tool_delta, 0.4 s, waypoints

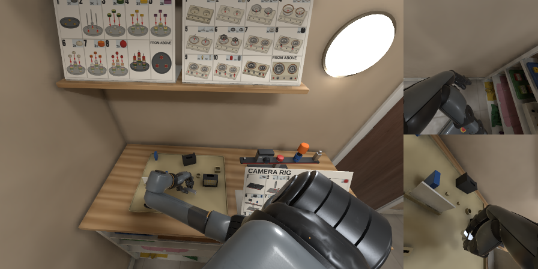R -70 708 387, 37 92 -17, 41 0 91, 14, tips 17 30 123, 25 60 125, 6 62 124, -14 42 57. L -357 931 -129, 41 60 69, 81 -59 3, 96, tips 17 13 122, 29 -106 123, 6 -107 125, -18 -107 121. Base. Head -40 42. Camera 1656, 0 67 74, 100 0 0

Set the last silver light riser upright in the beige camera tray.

R499506475498528496486t502508498i500494498m500497499r500500500 L500500500 B500500500
